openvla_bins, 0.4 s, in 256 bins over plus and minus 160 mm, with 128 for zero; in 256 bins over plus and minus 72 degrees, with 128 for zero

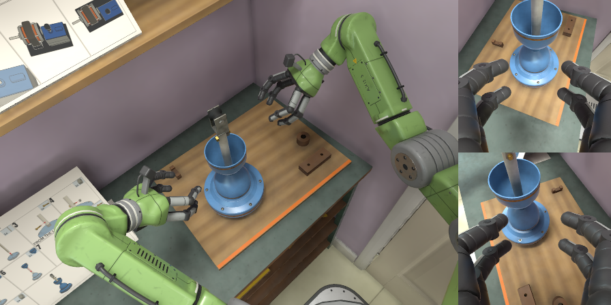R 111 -113 820, -64 60 48, -29 -77 57, 59, tips 18 -37 147, 18 38 146, -18 38 147, -18 -38 147. L -109 84 722, 50 -19 84, 83 39 -40, 59, tips 18 38 147, 18 -38 147, -18 -38 147, -18 38 147. Base. Camera 1786, -12 -56 -82

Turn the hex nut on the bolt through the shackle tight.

127 128 129 128 128 128 121 128 128 128 128 128 128 128 128 128 128 128 128 128 128 129 128 128 128 121 128 128 128 128 128 128 128 128 128 128 128 128 128 128 128
